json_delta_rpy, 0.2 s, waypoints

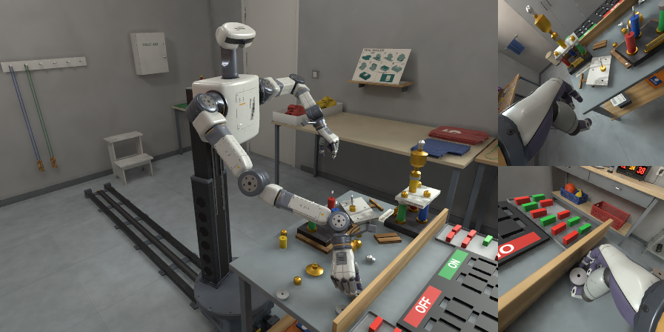R 729 -328 15, 40 5 -91, 12 -99 0, 26, tips 15 18 124, 15 74 126, 6 44 74, -10 40 66, -21 39 60. L 400 301 202, 0 0 -100, -97 26 0, 25, tips 15 -19 124, 15 -75 125, 6 -43 74, -10 -40 66, -22 -40 59. Base. Camera 870 -1145 775, -50 78 -38, 85 53 -3

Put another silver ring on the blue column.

{"right": {"position": {"x": 0.0, "y": 0.0, "z": -1.1}, "rotation": {"roll": 0.0, "pitch": 0.0, "yaw": -0.1}, "grip": 0.21, "thumb": {"thumb_x": 0.0, "thumb_y": 4.0, "thumb_z": 0.0}, "index": {"index_x": 0.0, "index_y": -6.0, "index_z": 0.0}, "middle": {"middle_x": 0.0, "middle_y": 0.0, "middle_z": 0.1}, "ring": {"ring_x": 0.0, "ring_y": 0.1, "ring_z": 0.0}, "little": {"little_x": 0.2, "little_y": -0.1, "little_z": 0.0}}, "left": {"position": {"x": -0.4, "y": -0.2, "z": 0.4}, "thumb": {"thumb_x": 0.0, "thumb_y": -0.1, "thumb_z": 0.0}, "index": {"index_x": -0.2, "index_y": 0.2, "index_z": -0.1}, "middle": {"middle_x": -0.1, "middle_y": -0.1, "middle_z": 0.2}, "little": {"little_x": 0.2, "little_y": 0.0, "little_z": 0.1}}}
